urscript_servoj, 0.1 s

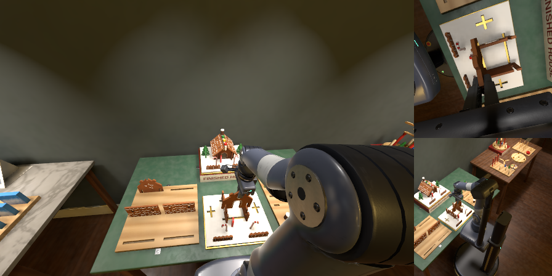R joints 9 9 113 3 58 -99, 354 -35 234, 0 4 -100, 100 -2 0, 8. Torso joints 580. Base. Camera 27 144 782, 81 -9 -59, -11 -99 0
servoj([0.1510, 0.1563, 1.9702, 0.0475, 1.0168, -1.7242])
rq_move(237)
set_torso([0.580])
set_base([0.000, 0.000, 0.0000])

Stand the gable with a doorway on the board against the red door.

servoj([0.1873, 0.1782, 2.0031, 0.0426, 0.9671, -1.7602])
rq_move(241)
set_base([0.000, 0.000, 0.0001])
